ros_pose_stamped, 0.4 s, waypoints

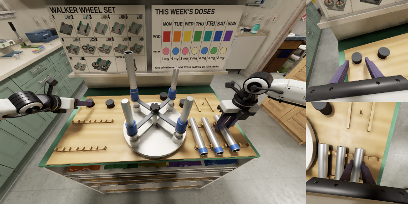R 429 -352 37, 0 1 -100, -1 -100 -1, 31. L 608 366 66, 71 -12 -70, -17 -99 0, 64. Base. Head -3 44. Camera 152 -4 493, 72 -3 -69, -5 -100 0
right_pose: {position: {x: 0.4288, y: -0.3516, z: 0.0371}, orientation: {x: -1.000, y: 0.004, z: -0.002, w: 0.004}}
right_gripper: {position: 0.0308}
left_pose: {position: {x: 0.6083, y: 0.3658, z: 0.0655}, orientation: {x: 0.918, y: -0.076, z: 0.388, w: 0.033}}
left_gripper: {position: 0.0639}
base: {forward: 0.0000, left: 0.0000, turn_left: 0.000}
head: {pan: -0.048, tilt: 0.766}

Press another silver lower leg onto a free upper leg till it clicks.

right_pose: {position: {x: 0.4680, y: -0.2932, z: 0.1733}, orientation: {x: -0.971, y: -0.105, z: -0.185, w: 0.107}}
right_gripper: {position: 0.0004}
left_pose: {position: {x: 0.6081, y: 0.3659, z: 0.0658}, orientation: {x: 0.918, y: -0.076, z: 0.388, w: 0.033}}
base: {forward: -0.0002, left: 0.0000, turn_left: 0.000}
head: {pan: -0.050, tilt: 0.763}
